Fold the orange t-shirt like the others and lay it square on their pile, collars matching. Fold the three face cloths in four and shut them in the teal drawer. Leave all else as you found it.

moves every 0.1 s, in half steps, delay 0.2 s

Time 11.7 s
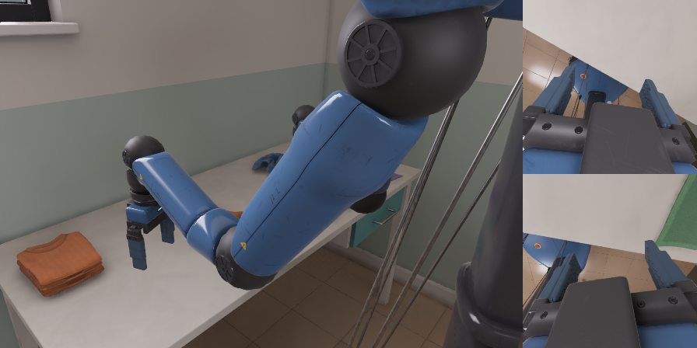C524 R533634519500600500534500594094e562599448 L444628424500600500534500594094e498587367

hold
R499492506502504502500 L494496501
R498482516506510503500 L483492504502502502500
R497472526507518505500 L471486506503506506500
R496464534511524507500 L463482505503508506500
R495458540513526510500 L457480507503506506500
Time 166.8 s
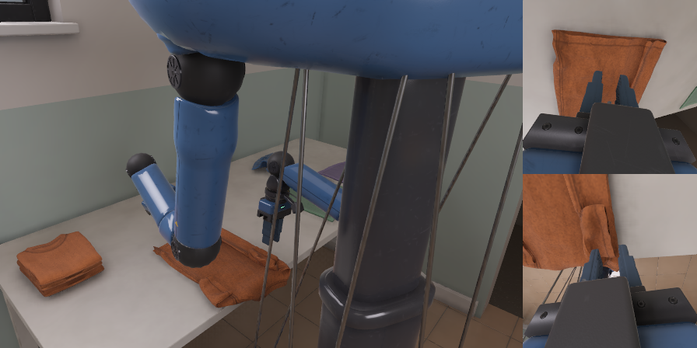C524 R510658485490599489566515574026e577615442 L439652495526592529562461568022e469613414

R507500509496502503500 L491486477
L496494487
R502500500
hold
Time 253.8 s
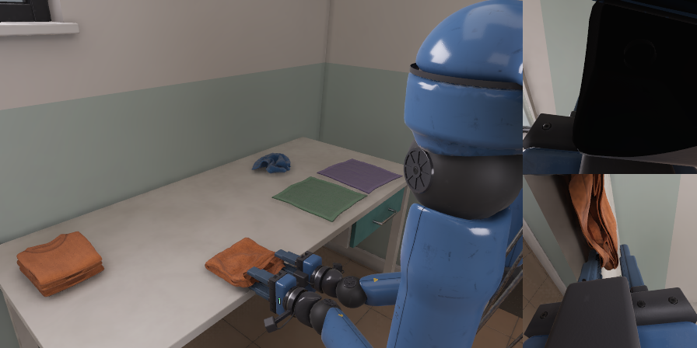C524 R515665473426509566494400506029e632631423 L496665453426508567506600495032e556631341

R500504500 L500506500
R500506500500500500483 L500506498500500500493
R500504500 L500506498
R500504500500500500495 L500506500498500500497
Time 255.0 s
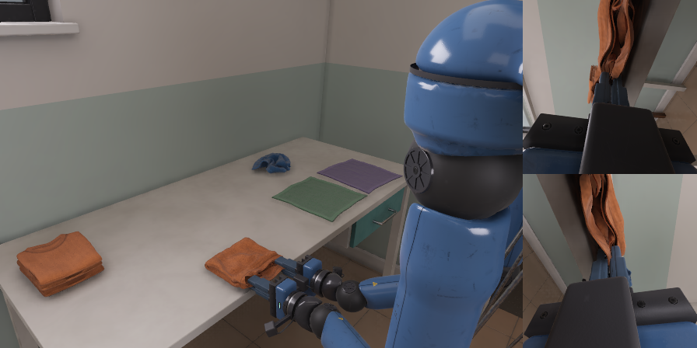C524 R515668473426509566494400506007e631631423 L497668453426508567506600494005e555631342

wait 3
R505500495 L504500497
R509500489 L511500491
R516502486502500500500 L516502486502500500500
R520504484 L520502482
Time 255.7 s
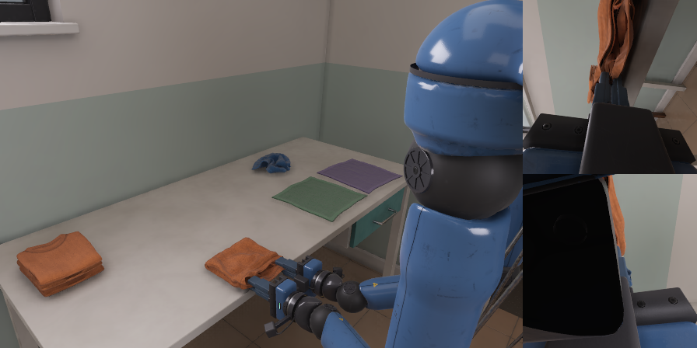C524 R515668473426509566494400506007e632631423 L497669452426508567506600494005e556631341

R520506482502500502500 L521504480502500500500
R520506482501502504500 L520506482504500502500
R520510482503500504500 L520508484
R518510484 L518510484502500502500
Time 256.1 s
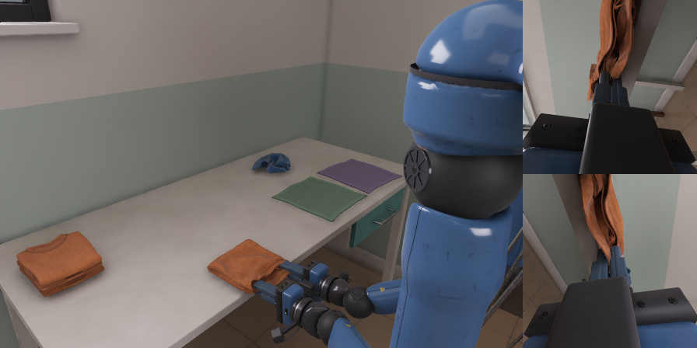C524 R519669469426507567495400505007e635631423 L501669448426507567506600495005e556631338

R514508488502500502500 L514510488502498502500
R509506491 L511506491502500502500
R505504495 L504502497
hold
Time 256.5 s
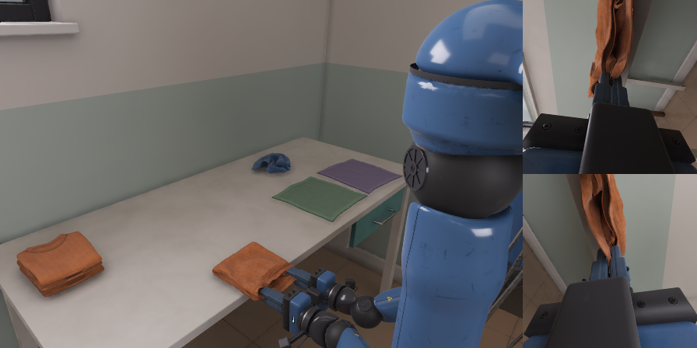C524 R523671465426504567497400503007e637631424 L505671445426504567503600497005e556631336

hold
hold
R500498500 L500498500
R500496500e504508500 Le500510496
Re510520499 Le501520490
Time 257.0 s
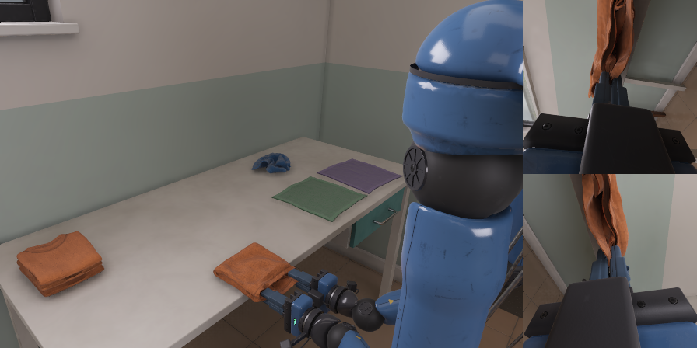C524 R524672465426504567497400503007e637631424 L505672445426504567503600498005e556631336

Re514528500 Le502528486
Re514530500 Le502530486
Re514532500 Le502532486
R500500500e512530500 Le501530488
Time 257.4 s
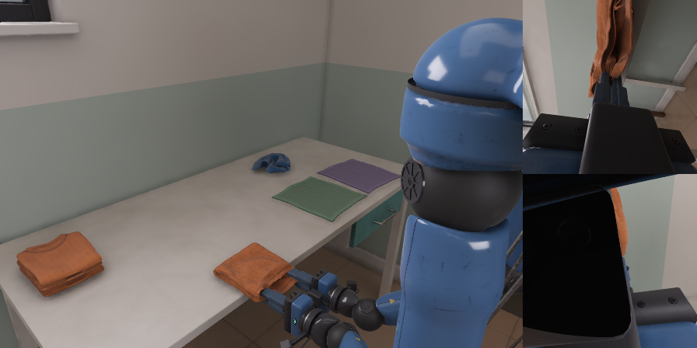C524 R524672465426504567497400503007e639634424 L505672445426504567503600498005e556635334

Re508524499 Le501526492
Re506516501 L500500500e501518494
R500500500
hold
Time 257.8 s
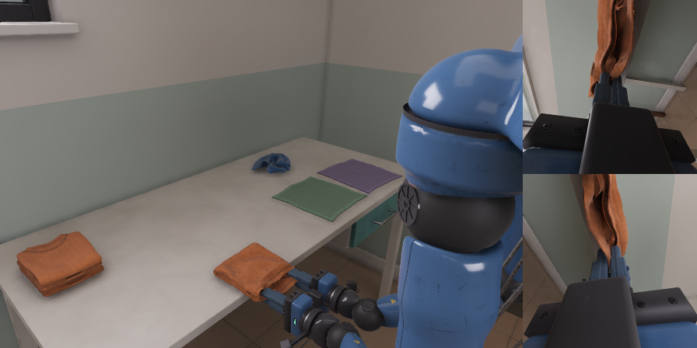C524 R524672465426504567497400503007e642641424 L505672445426504567503600498005e556641331

hold
hold
L500500500503498504509
L500500500507498509510
L502502498511500511507
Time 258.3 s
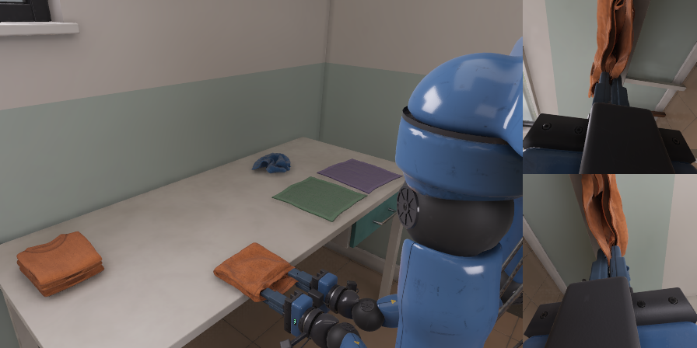C524 R524672465426504567497400503007e642642424 L505672445426504567503600498005e556642331

L502502498512500514514
L502500500514500516500
L502500500514500518513
L500502498514500518500
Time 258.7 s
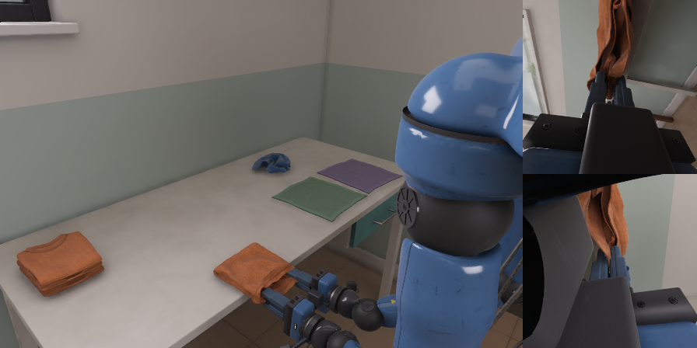C524 R524672465426504567497400503007e642642424 L506672444425493566495600505015e556642333

L500504496514500516524
L502504496514500516500
L502504496514500516509
L502504496514500516500
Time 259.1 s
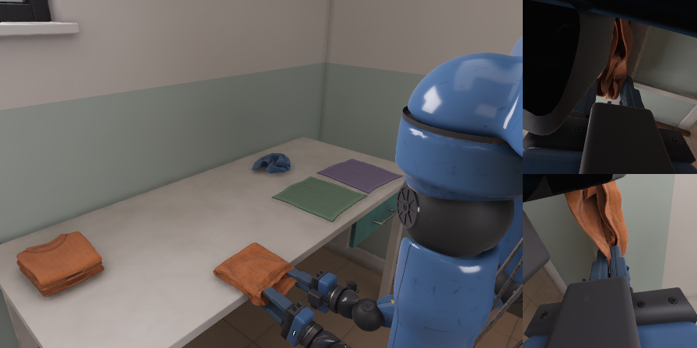C524 R524672465426504567497400503007e642642424 L506673444428476565482597516037e555643340

L502500496514500516520
L499492496510500513500
L492484497507500509504
L490482503505500505500
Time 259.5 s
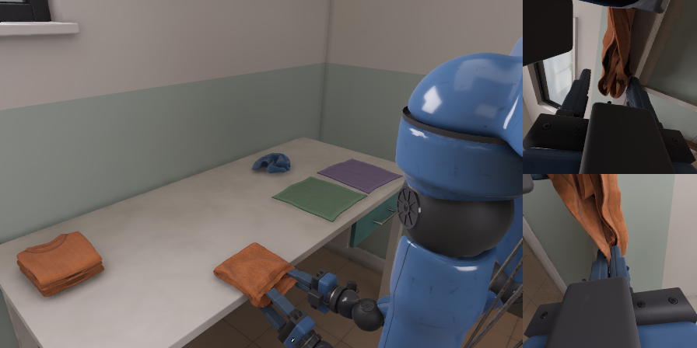C524 R524672465426504567497400503007e642642424 L507673443432460561470591527060e554643349

L487484506502498502497
L484488512
L482492516
L484496516
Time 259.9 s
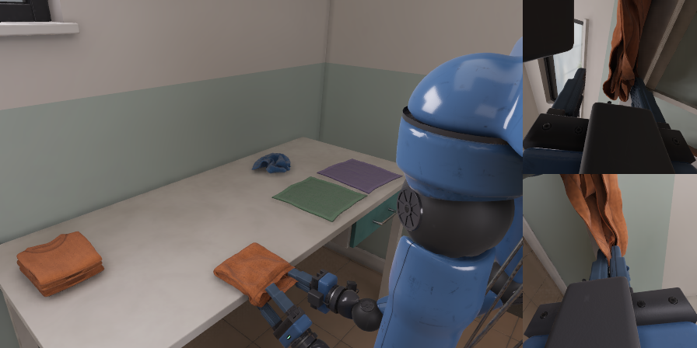C524 R524672465426504567497400503007e642642424 L504670444434454559466589531063e554643351

L488498513
hold
hold
hold
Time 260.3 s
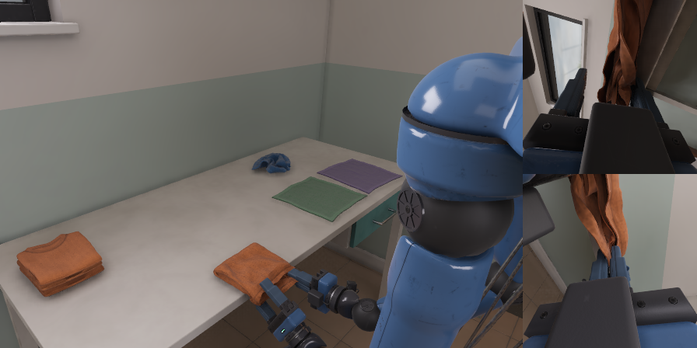C524 R524672465426504567497400503007e642642424 L501669447434454559466589530063e553642354

hold
hold
L502500500
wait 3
L502494500498502498500
L506490501497502496504
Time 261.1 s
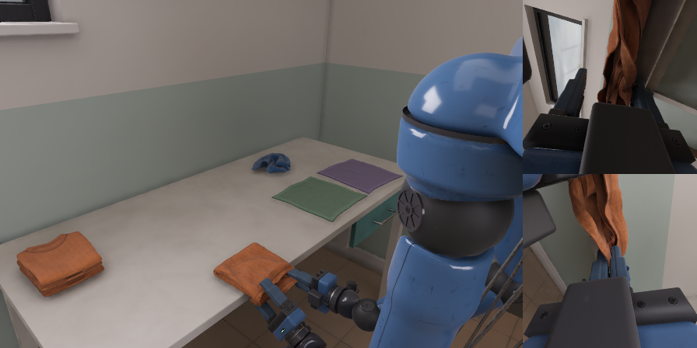C524 R524672465426504567497400503007e642642424 L501669447433454559466589530063e553642354

L510492497497502494500
L515496496495502493507
L517500490495500493500
L520502488497500496511
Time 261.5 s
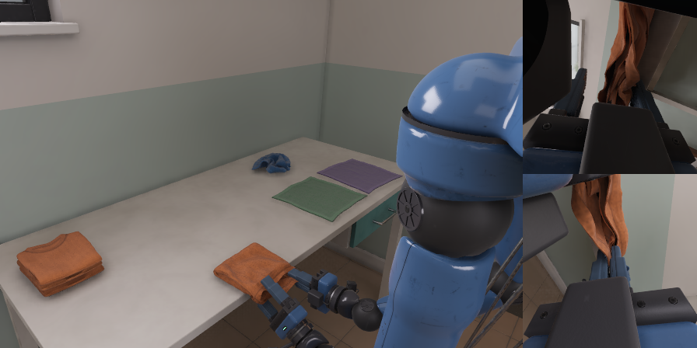C524 R524672465426504567497400503007e642642424 L503667447433458561469591529063e554643350

L518504488496500498500
L516504486498500500504
L516508486
L516510488500500500505
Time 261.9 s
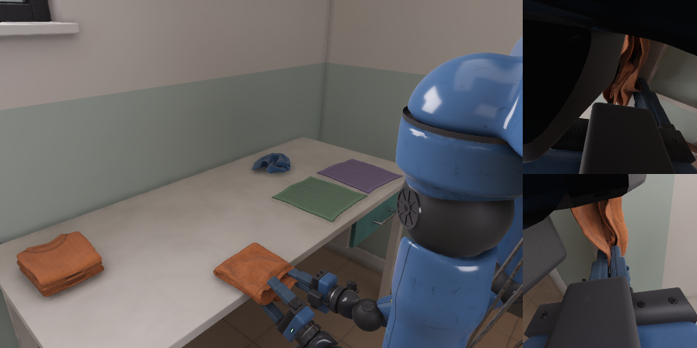C524 R524672465426504567497400503007e642642424 L506668445432462562472593525074e555643344

L512512487
L511514489502500502505
L509516489504500502500
L507516491504500502500
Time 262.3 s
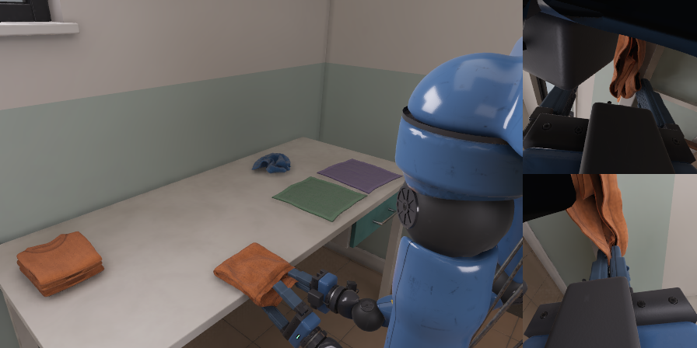C524 R524672465426504567497400503007e642642424 L510670442431463562472593525083e555643342

L507514495
L504508497502500502500
L500504498
L500502498500500500503
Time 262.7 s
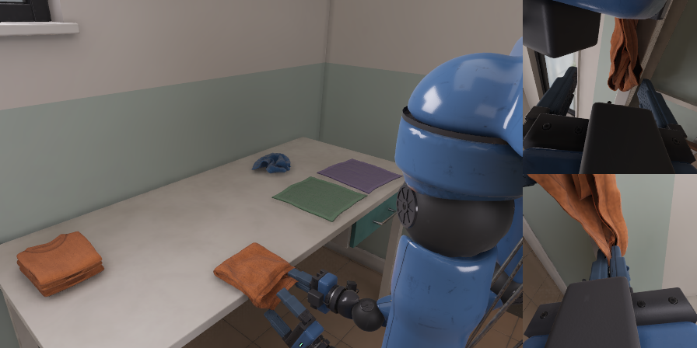C524 R524672465426504567497400503007e642642424 L511673440432460562471592527088e555643345

L500500500
hold
hold
hold
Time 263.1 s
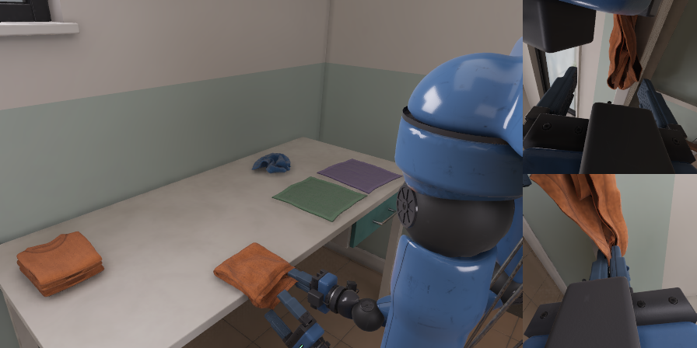C524 R524672465426504567497400503007e642642424 L512674439432459561470591528088e555643345

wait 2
L495500505497500496500
L491500511491498491500
L488502515486498486500
L485502520484500484500
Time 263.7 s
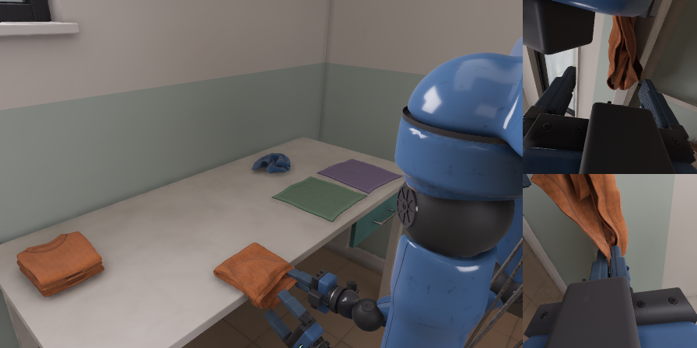C524 R524672465426504567497400503007e642642424 L511674440432461562472592527091e555643345

L483500520486500484500
L483500520488500486500
L481498520489500489500
L482498518491500491500
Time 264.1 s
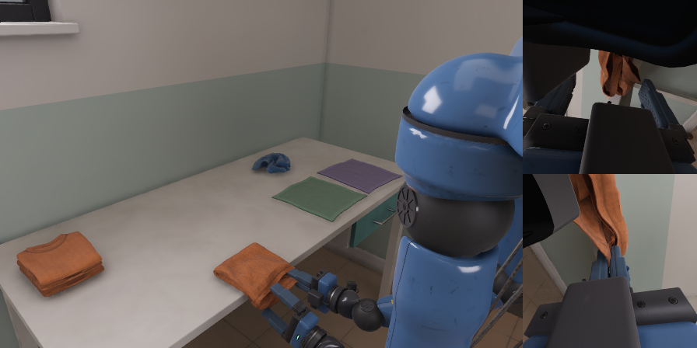C524 R524672465426504567497400503007e642642424 L508674444428476565482597516091e555643341

L482498518493500491500
L480496518495500491503
L480496518493500493500
L482496518493500493500
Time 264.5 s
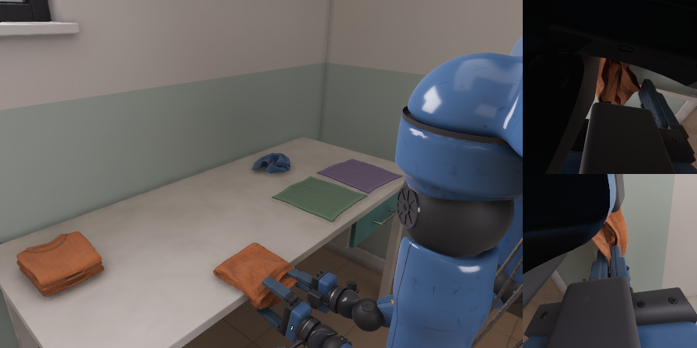C524 R524672465426504567497400503007e642642424 L504674448426486566490599509091e555643340

L482498518495500493500
L480498518495500493500
L478498517495500495500
L477498519497500496500
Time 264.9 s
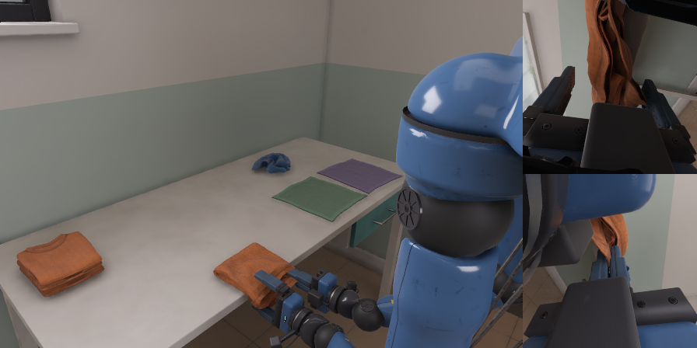C524 R524672465426504567497400503007e642642424 L500674453426493567495600504094e555643342

L477498519497500496500
L482496514497500496490
L493490505
L502486498500500500489
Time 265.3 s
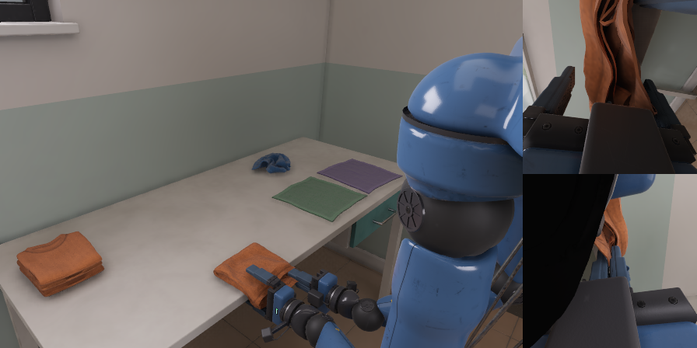C524 R524672465426504567497400503007e642642424 L494673457426498567498600501094e555643346

L509490489
L516496482500500500497
L519498478
L519498478
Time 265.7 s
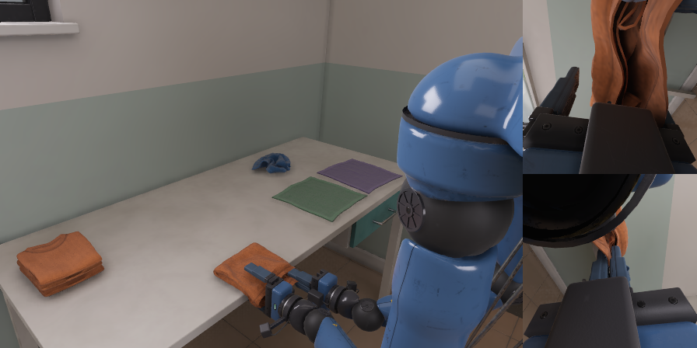C524 R524672465426504567497400503007e642642424 L494671457426500567500600500083e555643345

L517498478
L515494480500500500480
L510488483
L506482487500500500483
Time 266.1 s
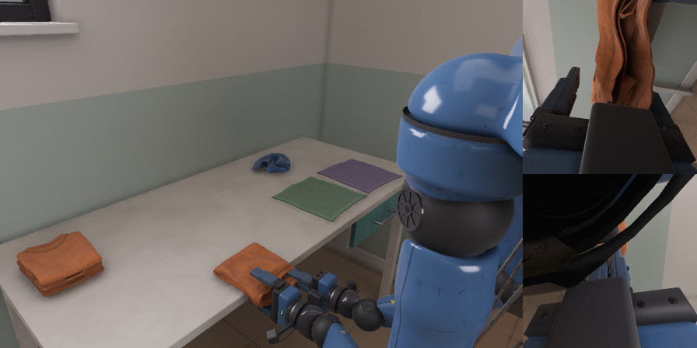C524 R524672465426504567497400503007e642642424 L498671452426500567500600500081e556643339

L503482490
L503486494
hold
hold
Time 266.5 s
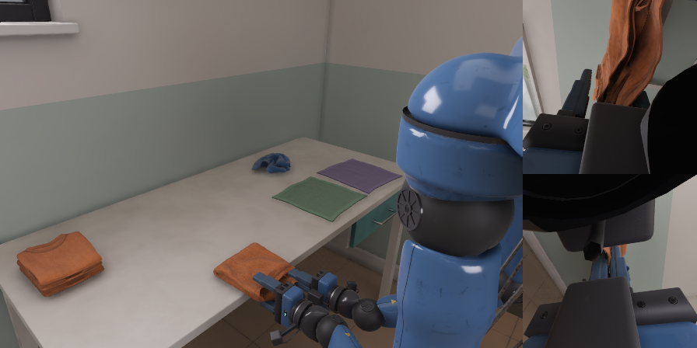C524 R524672465426504567497400503007e642642424 L500668449426500567500600500050e557642335

hold
hold
L500498500500500500493
hold
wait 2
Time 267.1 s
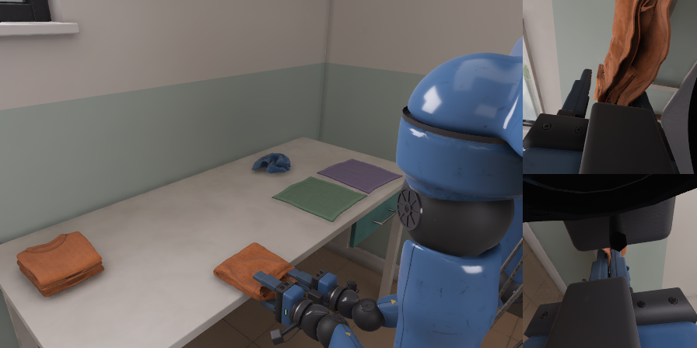C524 R524672465426504567497400503007e642642424 L500667448426500567500600500050e557642334

L500502500500500500493
L500504500
L500506500500500500490
L500506500500500500490
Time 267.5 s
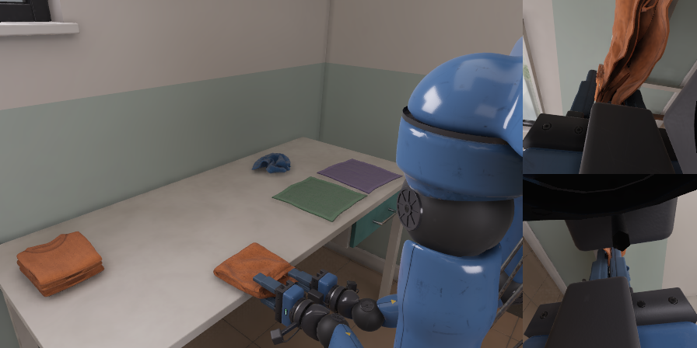C524 R524672465426504567497400503007e642642424 L500667448426500567500600500036e557642334

L500506500500500500494
L500506500
L500506500500500500492
L500506500
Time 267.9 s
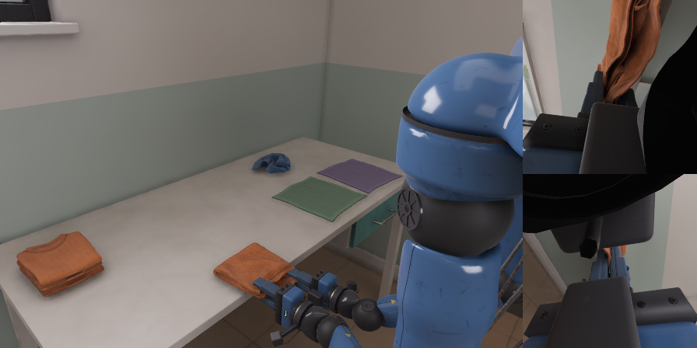C524 R524672465426504567497400503007e642642424 L500668448426500567500600500020e557642335

L500506500500500500495
L500506500
L500506500500500500494
L500506500500500500494
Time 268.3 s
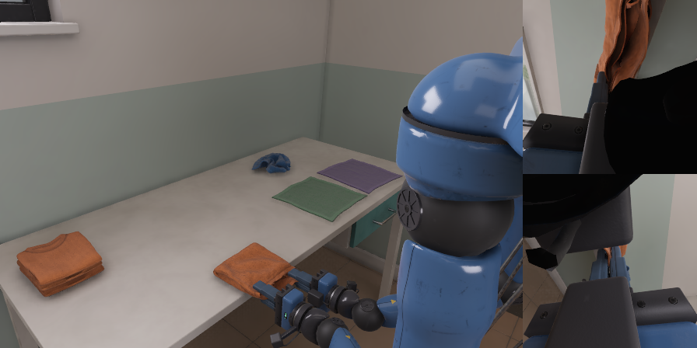C524 R524672465426504567497400503007e642642424 L500670448426500567500600500011e557642335

L500506500500500500495
L500506500
hold
L500502498
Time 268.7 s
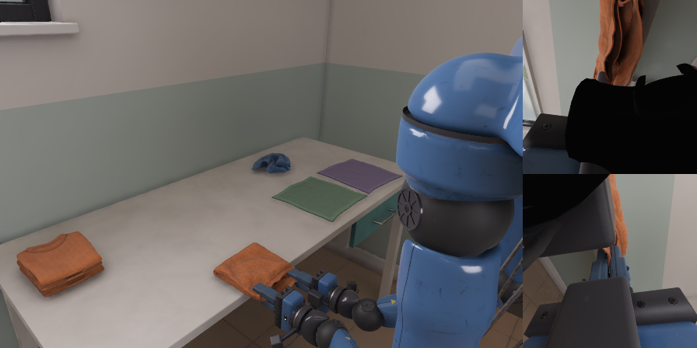C524 R524672465426504567497400503007e642642424 L500671448426500567500600500010e556642336

hold
hold
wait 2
R504498499504500502537
R507500495507500505540
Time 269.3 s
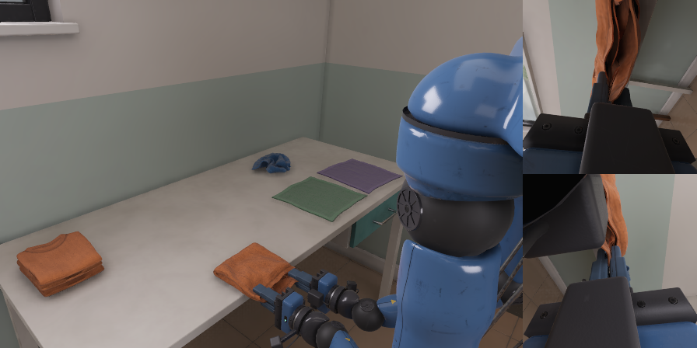C524 R524672465426504567497400503007e642642424 L500672448426500567500600500010e556642336

R500510496505500505540
R492514499502500502540
R485512506500500500540
R480506512500500500540
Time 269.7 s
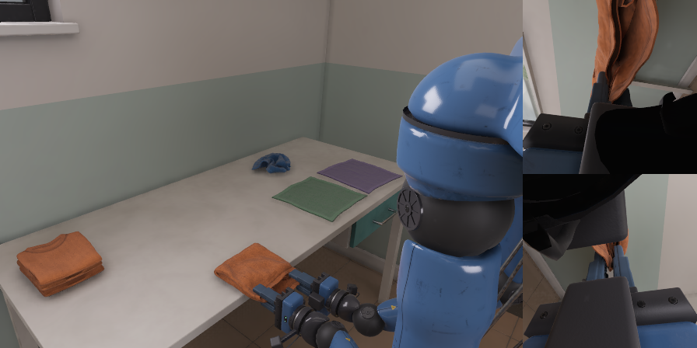C524 R524673464426499567500400499021e642642424 L500672448426500567500600500010e556642336

R478500517500500500540
R477500521498500500540
R479500520500500500539
R486500514500500500500
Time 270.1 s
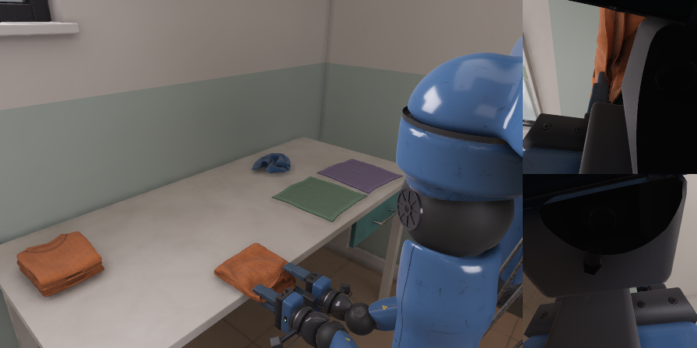C524 R520674467426500567500400499062e637642423 L500672448426500567500600500010e556642336

R493500507
hold
hold
hold
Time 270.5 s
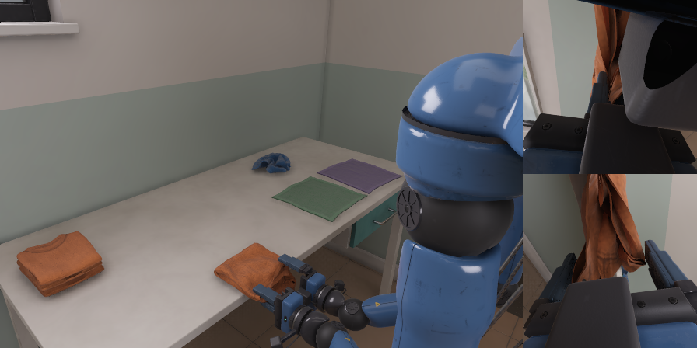C524 R517674470426500567500400500094e634643423 L500672448426500567500600500010e556642336

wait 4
R500496500
R500492498
R500492498
R500494500
R498496504
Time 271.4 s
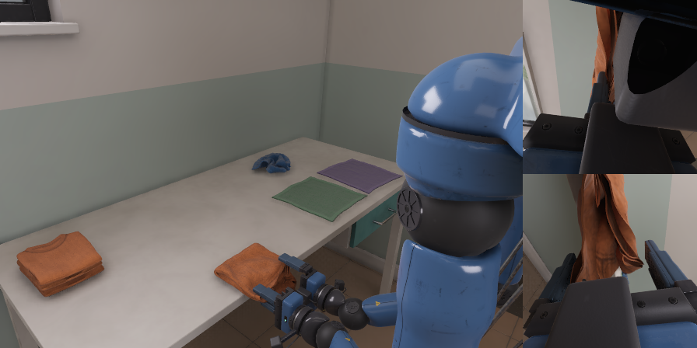C524 R517673470426500567500400500094e634643423 L500672448426500567500600500010e556642336

R493498507
R489498509
R489498511500500500495
R491500511
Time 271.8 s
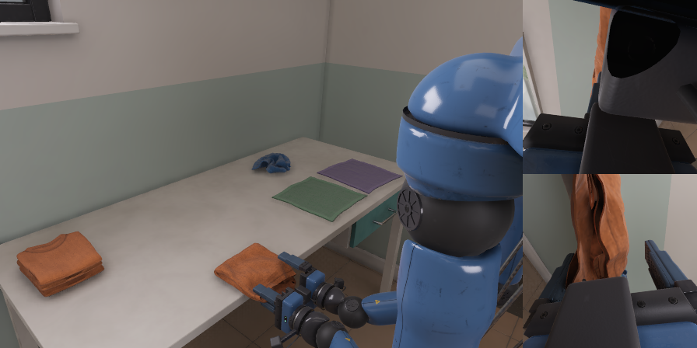C524 R516672471426500567500400500094e633643423 L500672448426500567500600500010e556642336

R493502509500500500477
R500500504
R506500499500500500491
R509500493
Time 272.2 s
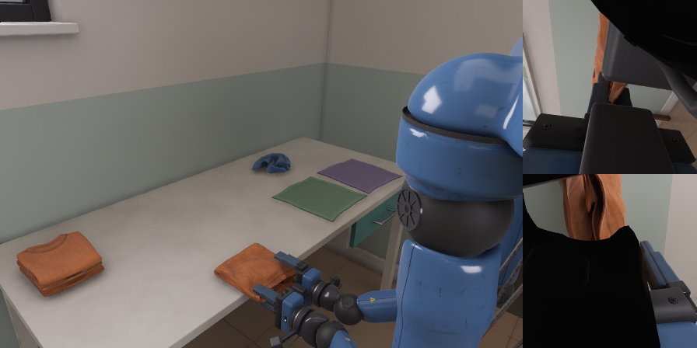C524 R514673473426500567500400500075e631643423 L500672448426500567500600500010e556642336

R511498491500500500497
R511500493
R511500493500500500493
R509496493
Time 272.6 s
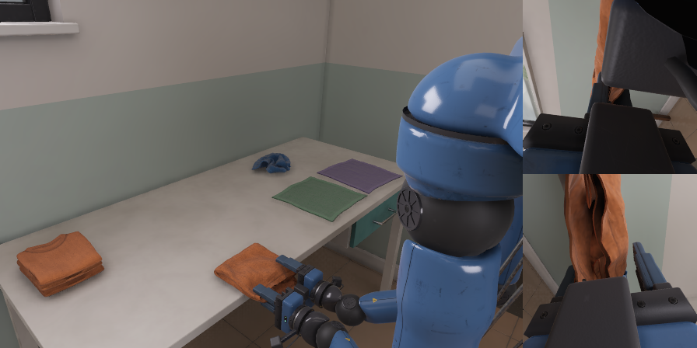C524 R516672472426500567500400500063e633643423 L500672448426500567500600500010e556642336

R509494493500500500490
R507492495
R506490497500500500490
R506488497500500500491
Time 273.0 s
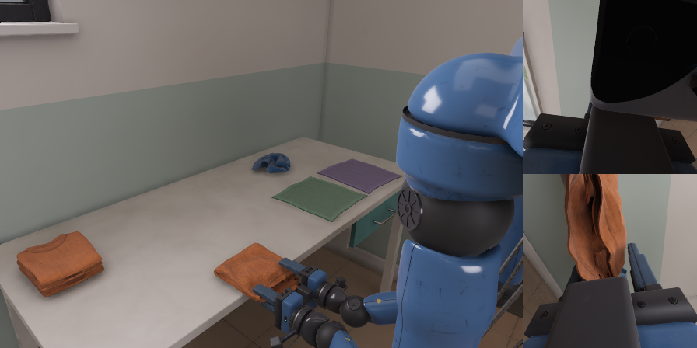C524 R518672470426500567500400500046e635643423 L500672448426500567500600500010e556642336

R504488497500500500496
R502490498500500500497
R500494498
hold
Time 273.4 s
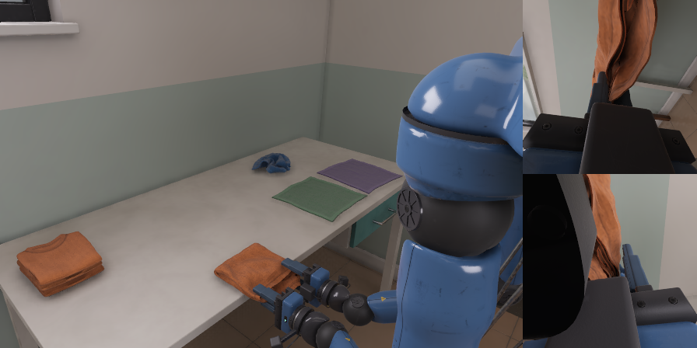C524 R519670470426500567500400500036e637642423 L500672448426500567500600500010e556642336

R500498500
hold
hold
hold
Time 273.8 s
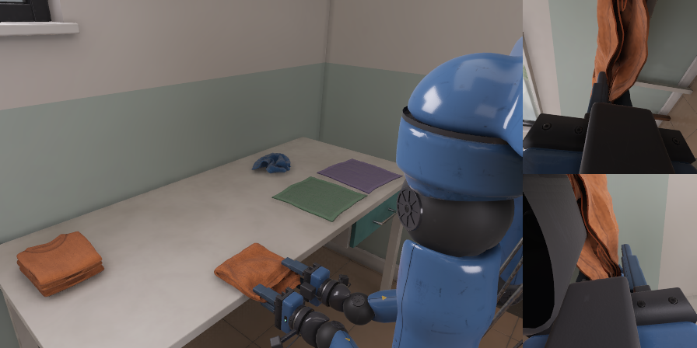C524 R519669469426500567500400500033e638642423 L500672448426500567500600500010e556642336

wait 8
R500500500500500500495
hold
hold
hold
hold
hold
hold
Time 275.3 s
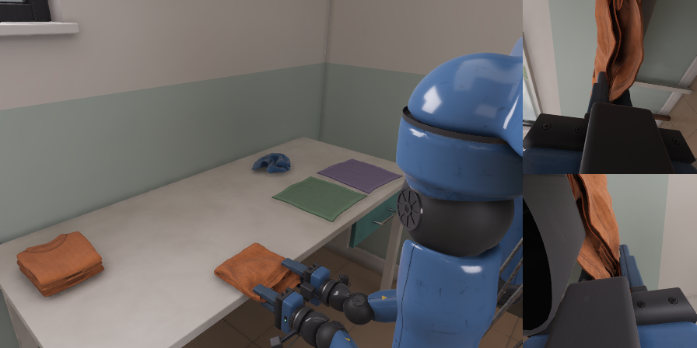C524 R519669469426500567500400500028e638642423 L500672448426500567500600500010e556642336

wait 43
R500500500500500500492
R500502500
R500504500500500500490
R500504500
R500504500
R500504500500500500491
